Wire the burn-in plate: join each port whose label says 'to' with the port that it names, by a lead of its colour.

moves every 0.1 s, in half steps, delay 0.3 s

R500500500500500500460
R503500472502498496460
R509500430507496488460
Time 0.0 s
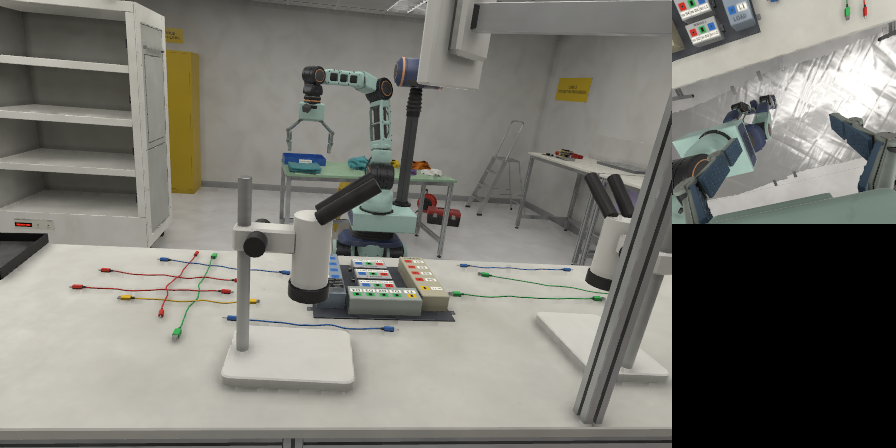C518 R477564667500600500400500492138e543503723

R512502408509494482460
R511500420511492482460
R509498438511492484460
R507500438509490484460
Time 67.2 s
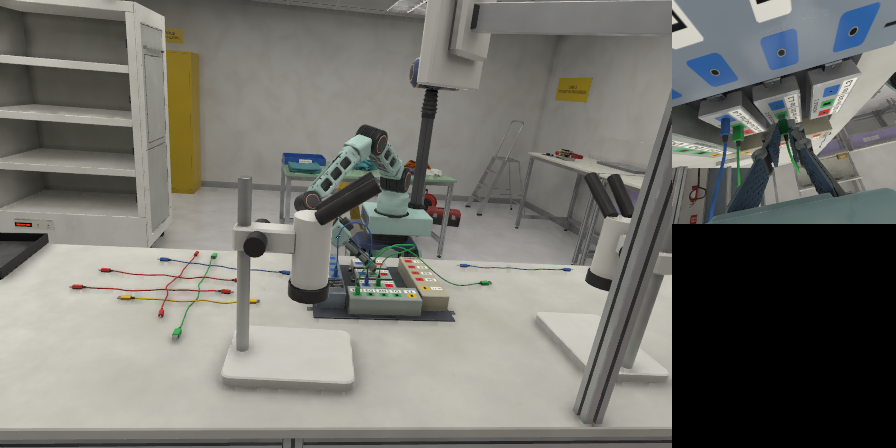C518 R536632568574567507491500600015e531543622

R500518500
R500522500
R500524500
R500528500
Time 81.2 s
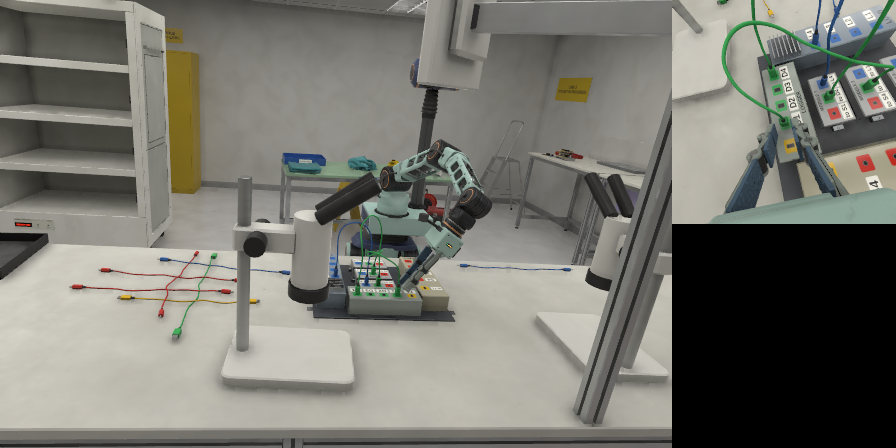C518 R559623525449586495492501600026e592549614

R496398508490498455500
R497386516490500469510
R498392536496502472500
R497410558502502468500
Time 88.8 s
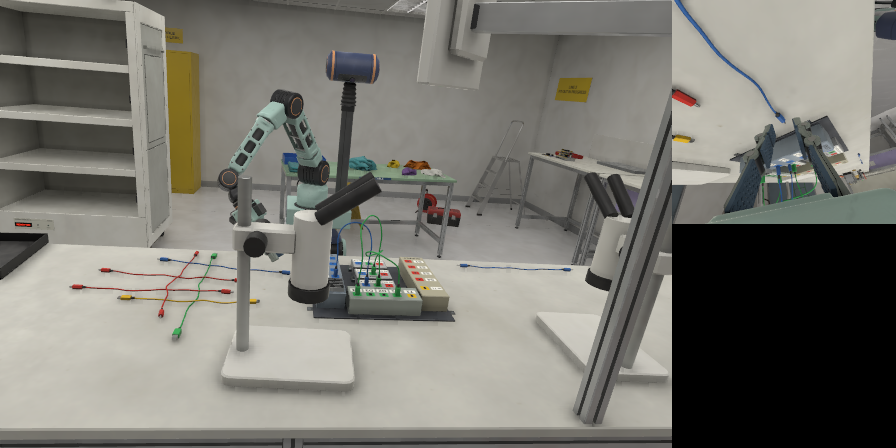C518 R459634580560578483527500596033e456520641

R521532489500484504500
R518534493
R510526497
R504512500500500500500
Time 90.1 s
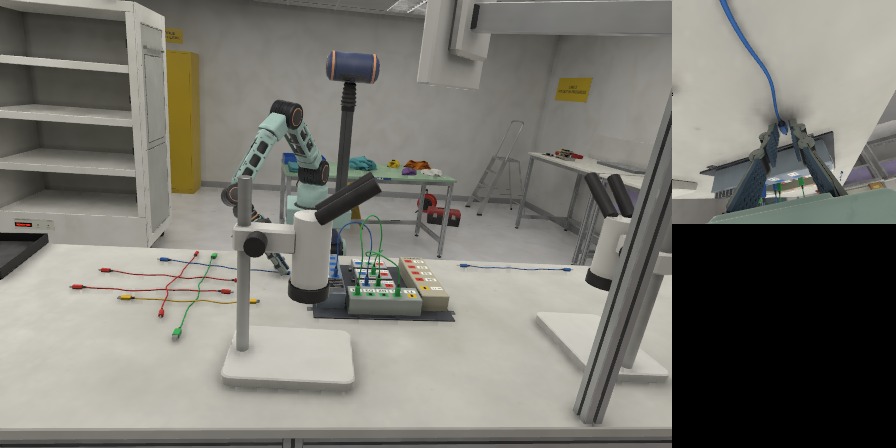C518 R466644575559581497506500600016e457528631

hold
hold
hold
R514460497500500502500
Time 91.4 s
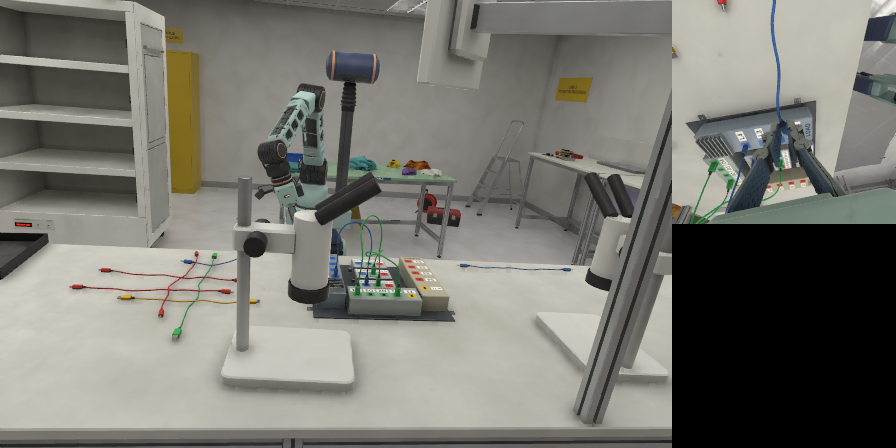C518 R481614574531595506478501597012e476513645

R562430496481462539500
R570436497477462539500
R576450499474462536500
R580464497472462534500
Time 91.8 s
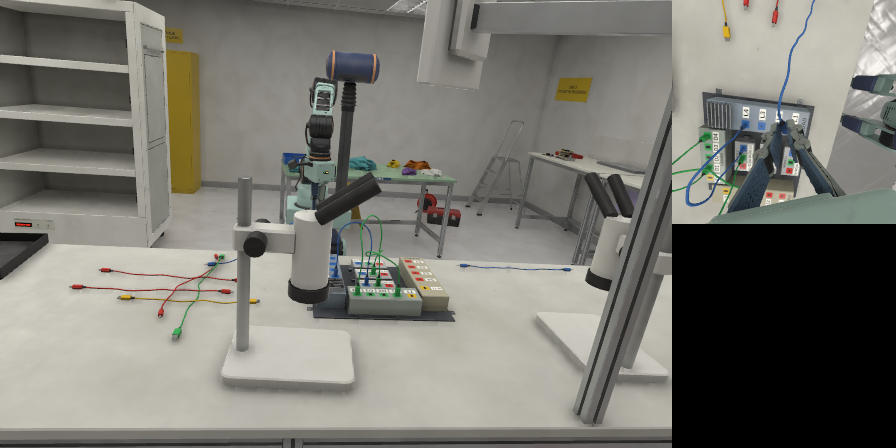C518 R493597573498600499450500587012e488507656

R586486498470462532500
R586508496468462530500
R580534497464464528500
R568558498462466526500
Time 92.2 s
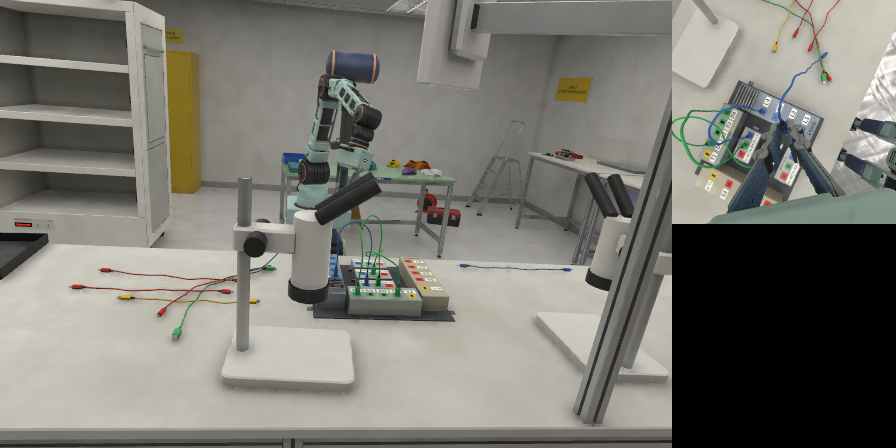C518 R510587572475593475428499569012e494504667

R554580502460474523500
R542598503463482520500
R530610500471488514500e577538461
R522618499479494511500e585550452
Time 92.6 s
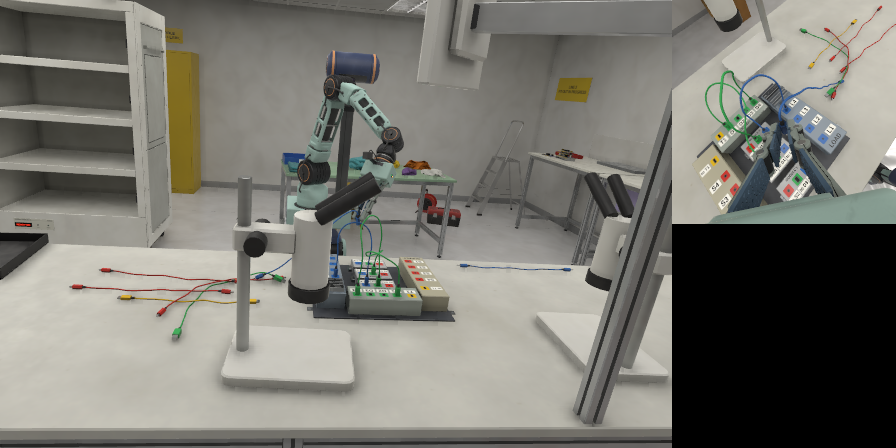C518 R526596572467576444412498548012e501503672

R510606499488500505500
R504588500
R498548500
R496516500
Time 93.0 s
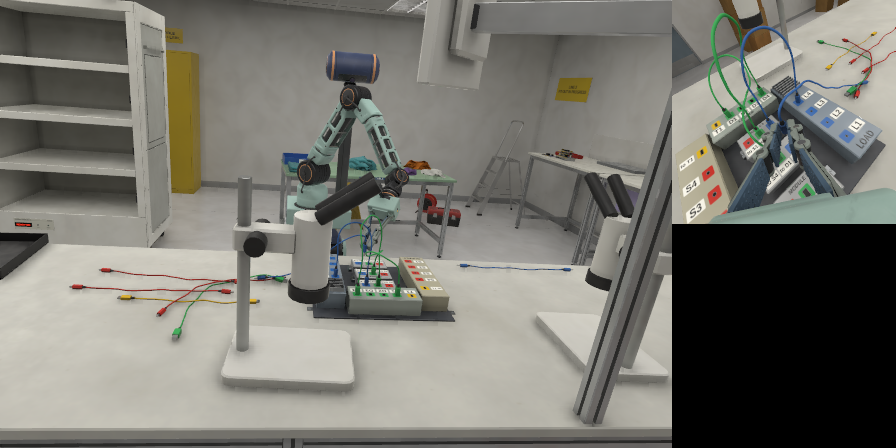C518 R533620572465560428409498542012e517511665

hold
hold
hold
hold
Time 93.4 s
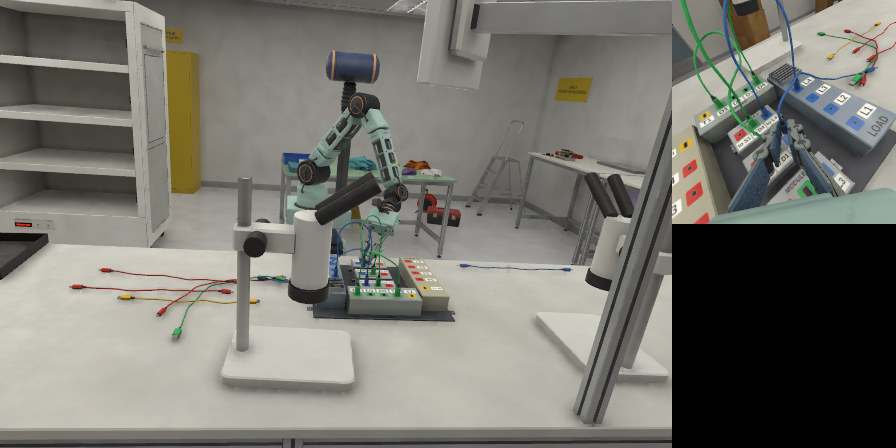C518 R533629572465559427410499543012e525517660

hold
R498504500500498500500
R498510502
R498512502
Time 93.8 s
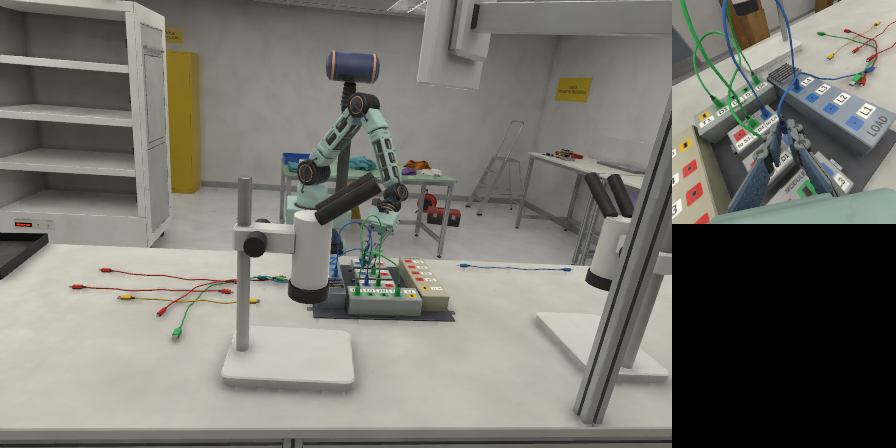C518 R533629572465559427410499543012e525517660

R500510500
R500510500
R500510500
R500512502
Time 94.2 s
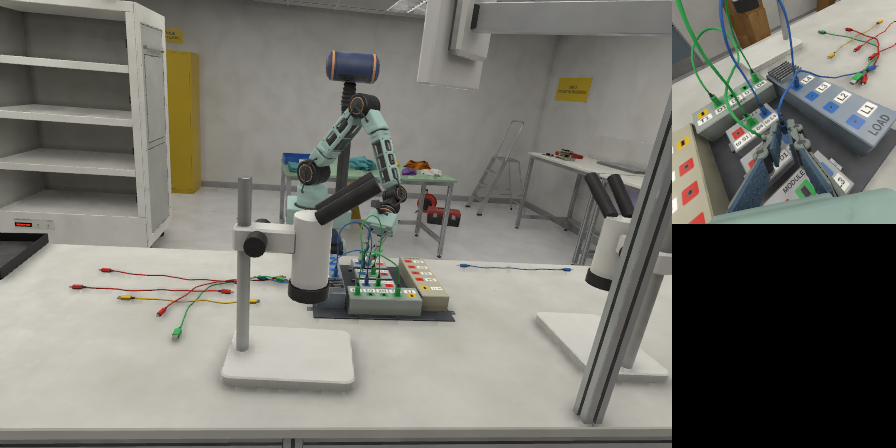C518 R533631572466559427409499542012e525518660

R500510500
R500510500
R500512500
R500516500
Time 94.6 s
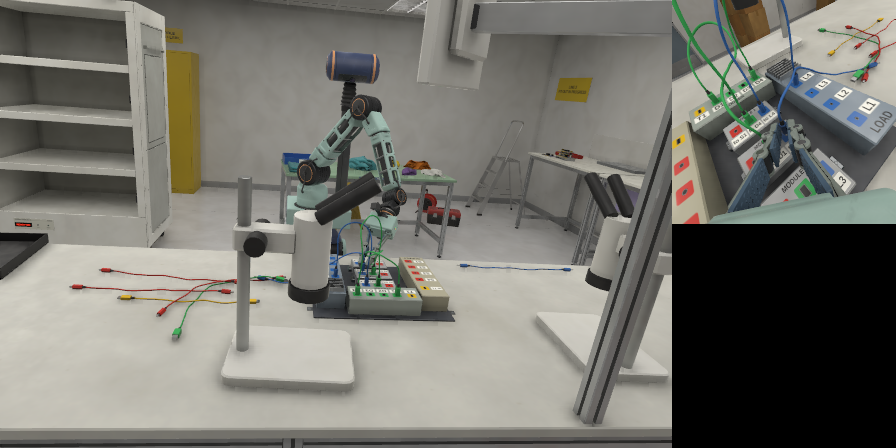C518 R533633572465559427409499542012e527519659

R500516500
R500518500
R500520500
R500522500
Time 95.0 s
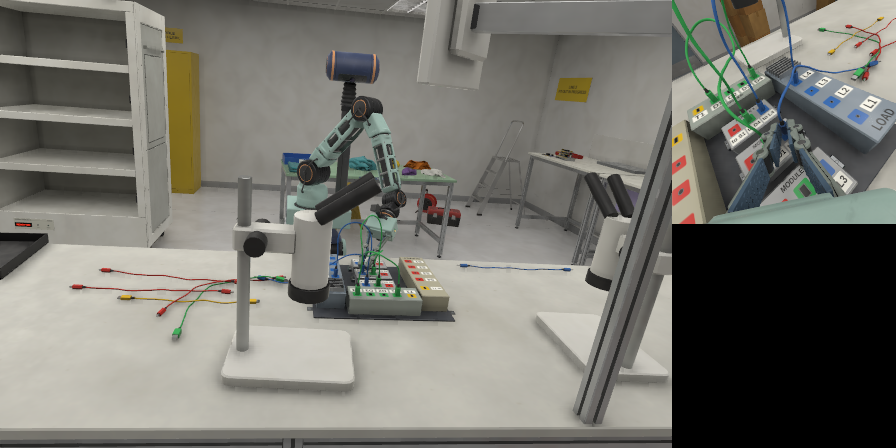C518 R533634572465558427409499542012e528520658

R500524500
R500528500
R500532500
R502502498504500502500
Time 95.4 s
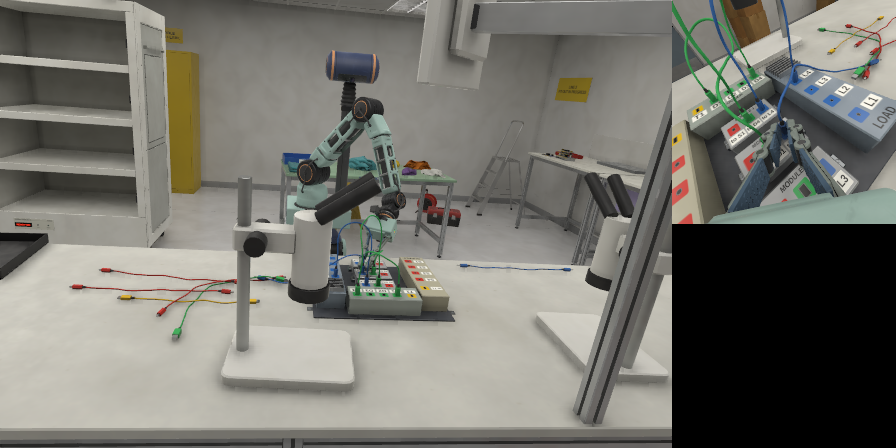C518 R533635572465558426409500542012e529521658

hold
hold
hold
hold
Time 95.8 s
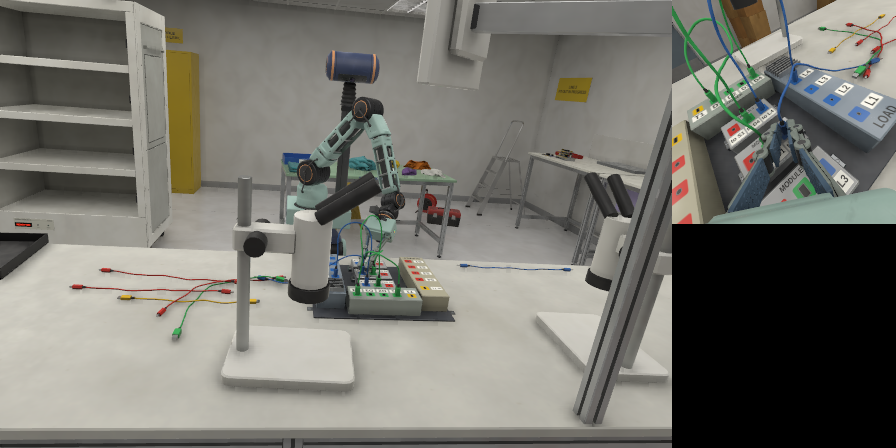C518 R533635572466558426409501542012e529521658

hold
R502502498502500502511
hold
R502502500
R502504498502500500500
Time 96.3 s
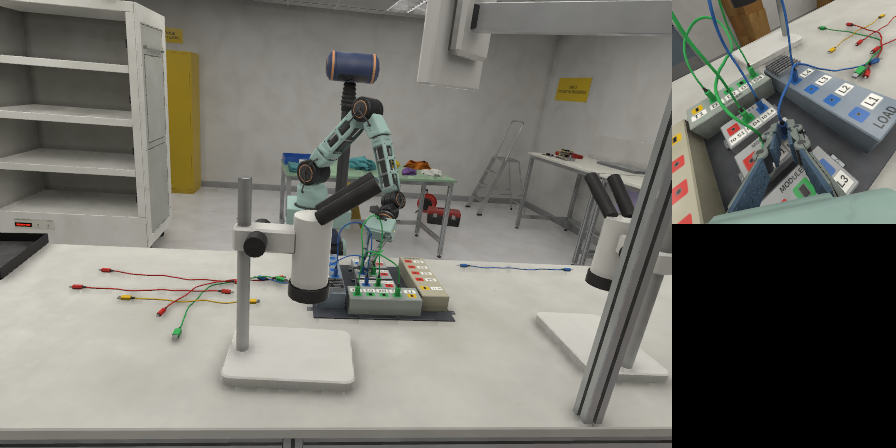C518 R533635572466558426409500542012e528520658

hold
hold
hold
R513470517
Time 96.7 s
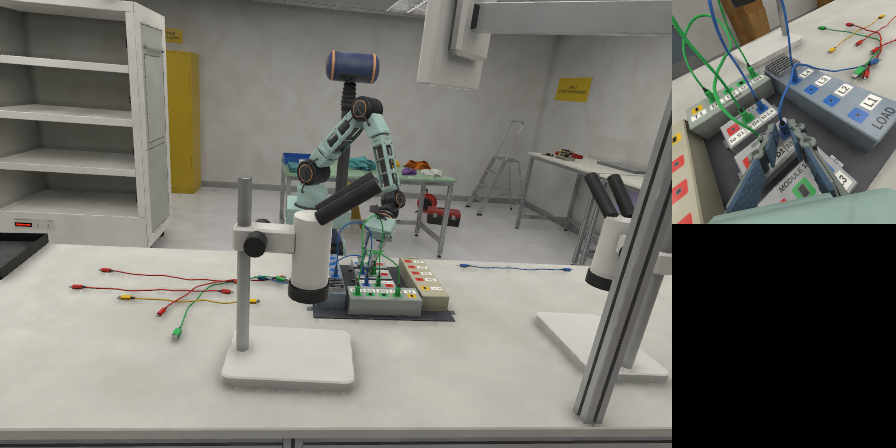C518 R533635572466559427409500542022e528520658

R520432533
R518398531
R509386517
R504384500502500500500
R501382490502496500500
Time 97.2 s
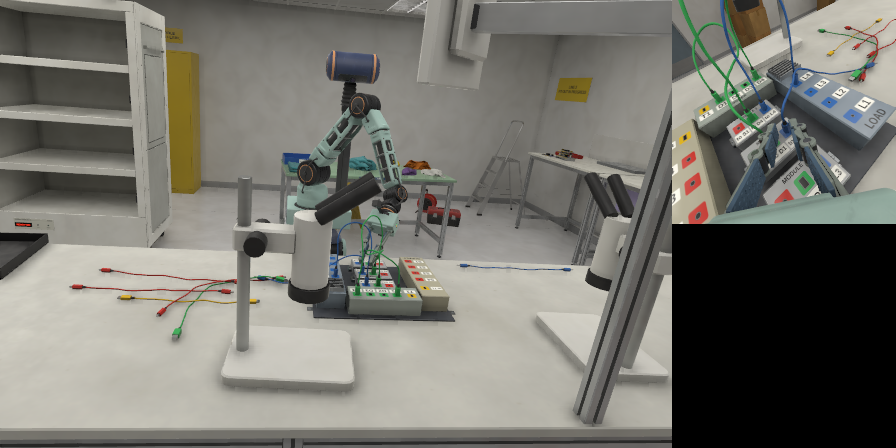C518 R535628576466559427409499542023e524516662

R498392470506486498500
R495408448510476497513
R491438427516464495500
R490464415520456495500
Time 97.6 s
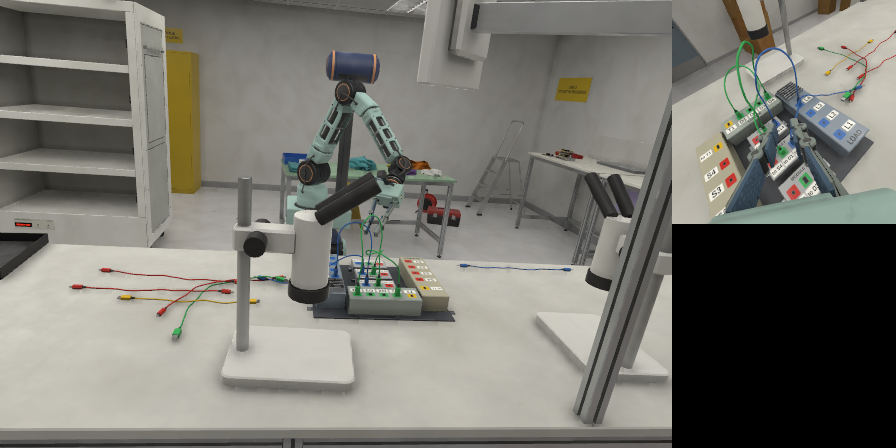C518 R536603577467560427408499540023e510506672

R485484421518456497500
R485494431516460497500
R482500437514460499500
R472502440514460501500
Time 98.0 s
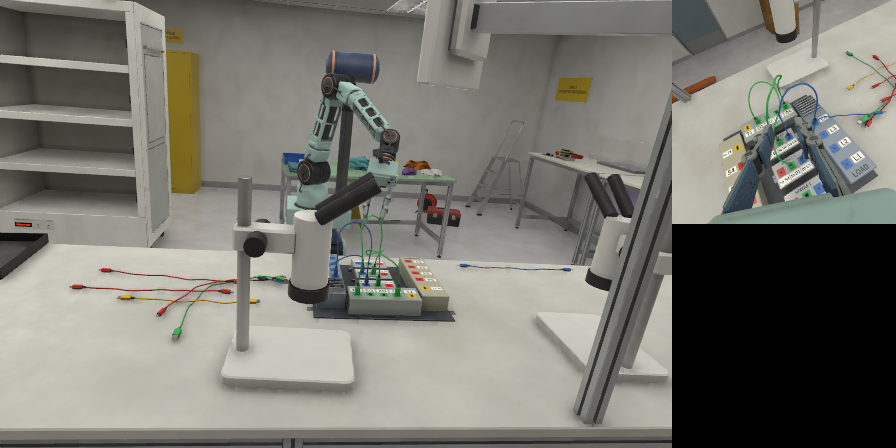C518 R534589563487569429401499517036e498502675

R466504444516462501500
R455504447518458501500
R441506448518452505500
R427508453520448507500
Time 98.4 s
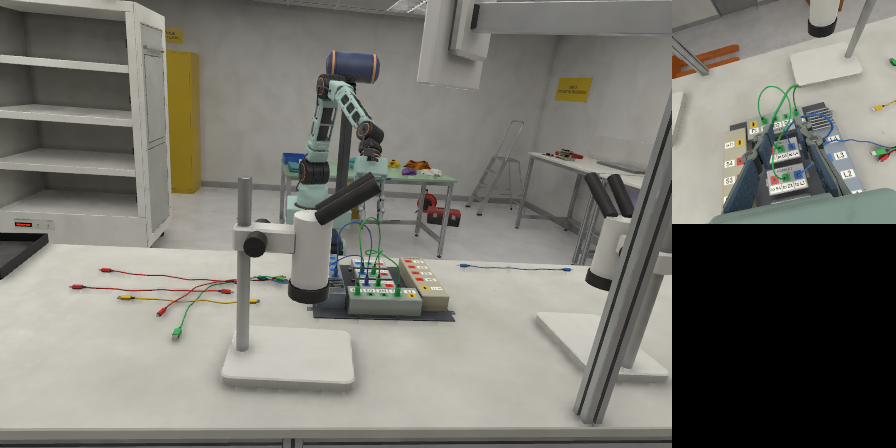C518 R530588549507577437401499487036e492503667

R420510465520446507500
R418512474517446509500
R417518486517446513500
R422528497515446517500
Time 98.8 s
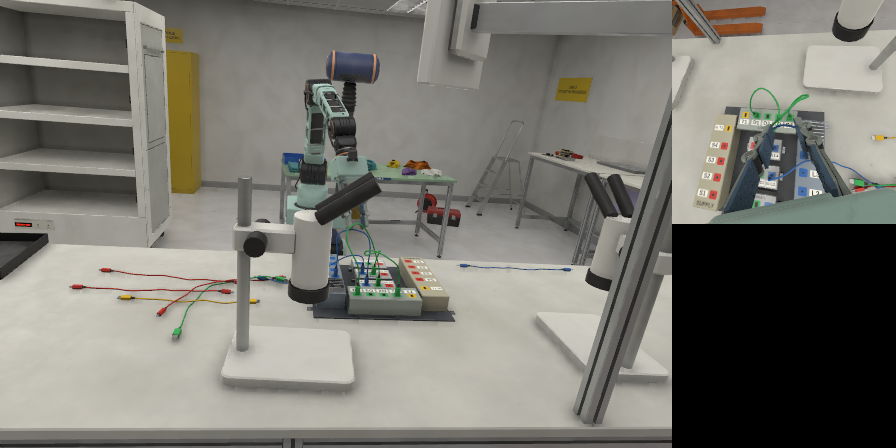C518 R518588538522586454411499455036e481509651

R425540509513446519500
R432546522513446519500
R444550532511448521500
R453556539509448521500
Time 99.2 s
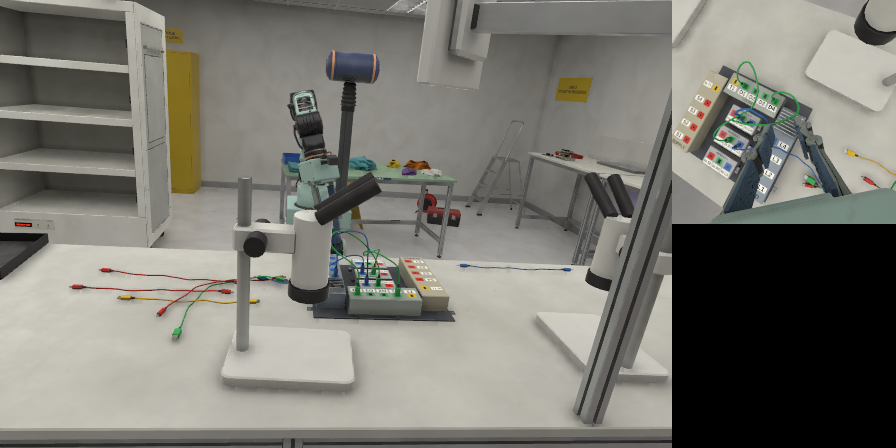C518 R500592534528593477436500423036e470520636

R461558546507448522500
R465560550505448522500
R468562554503450522500
R468568558501456518500
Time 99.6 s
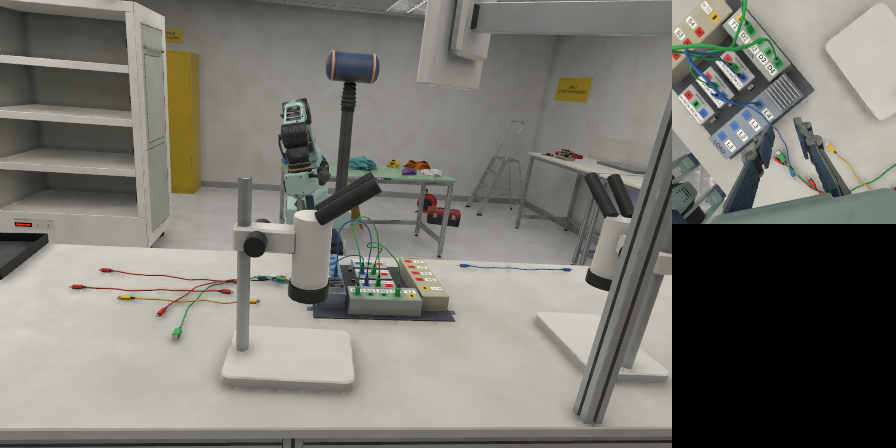C518 R487603540520598494471500404036e466527630

R468578562499464516500
R470578554499476510500
R477576539500488506500
R487560521
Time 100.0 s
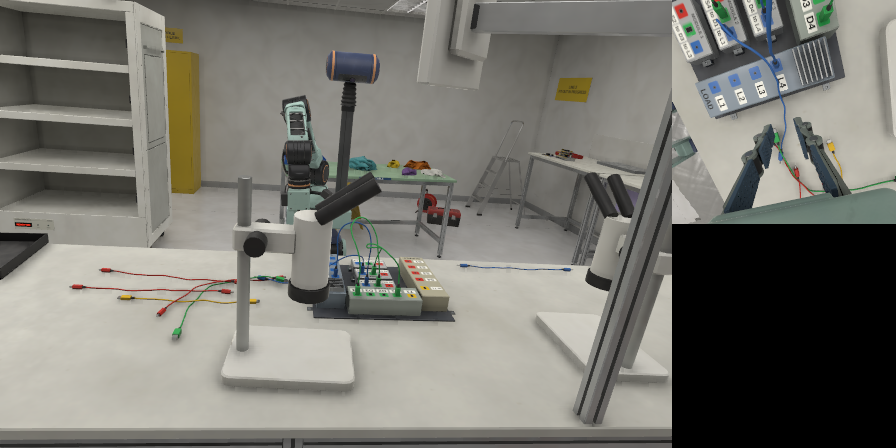C518 R480617552505600501508500400036e465524634

R495530510
hold
R500498500
hold
